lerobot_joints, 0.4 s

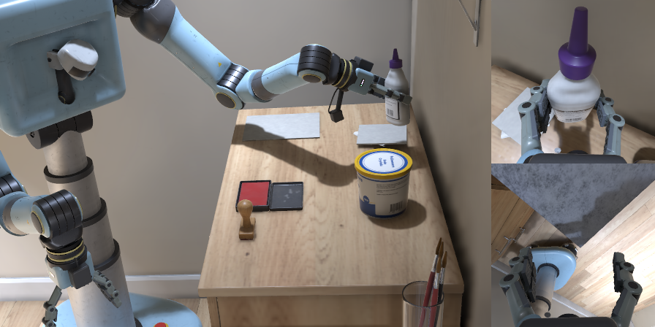R joints 30 0 87 0 -115 0, 514 -241 -22, -2 0 -100, 0 -100 0, 104. L joints 28 29 95 -23 -86 60, 569 586 152, 39 77 -49, 91 -40 11, 61. Torso joints 415. Camera 1514 -591 807, -70 53 -47, 64 76 -9
{"right_j1.pos": 29.9, "right_j2.pos": -0.1, "right_j3.pos": 87.3, "right_j4.pos": -0.3, "right_j5.pos": -115.4, "right_j6.pos": -0.1, "right_grip.pos": 100, "left_j1.pos": 27.7, "left_j2.pos": 28.7, "left_j3.pos": 94.7, "left_j4.pos": -22.7, "left_j5.pos": -85.6, "left_j6.pos": 60.2, "left_grip.pos": 59, "t1.pos": 414.7}

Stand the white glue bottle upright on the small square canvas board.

{"right_j1.pos": 29.9, "right_j2.pos": -0.1, "right_j3.pos": 87.4, "right_j4.pos": -0.3, "right_j5.pos": -115.3, "right_j6.pos": -0.1, "right_grip.pos": 100, "left_j1.pos": 20.5, "left_j2.pos": 33.6, "left_j3.pos": 93.6, "left_j4.pos": -25.3, "left_j5.pos": -92.5, "left_j6.pos": 68.3, "left_grip.pos": 50, "t1.pos": 414.8}
